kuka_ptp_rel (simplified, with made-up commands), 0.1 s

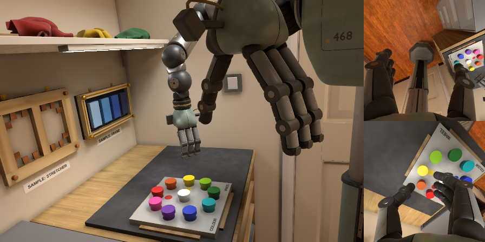R joints 45 105 -75 131 -61 -9 43, 253 -475 1033, 0 1 -100, 32 95 0, 40, tips 0 -30 145, 23 27 147, 0 28 146, -23 28 147. L joints 125 6 -110 96 -71 33 -90, 485 -25 1265, 0 0 -100, 0 -100 0, 126, tips 0 76 145, 23 -74 147, 0 -74 147, -23 -74 147. Torso joints 919. Base. Camera 724 174 1357, -56 -79 -27, -80 60 -9

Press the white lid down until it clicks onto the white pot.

R: PTP_REL {A1 -0.13, A2 1.03, A3 -0.44, A4 0.13, A5 0.72, A6 0.32, A7 -0.83}
R: GRIP(60.3)
R: SET_thumb({thumb_x 0.0, thumb_y -1.6, thumb_z 0.0})
R: SET_index({index_x 0.0, index_y 1.7, index_z -0.1})
R: SET_middle({middle_x 0.0, middle_y 1.8, middle_z -0.1})
R: SET_ring({ring_x 0.0, ring_y 1.8, ring_z -0.1})
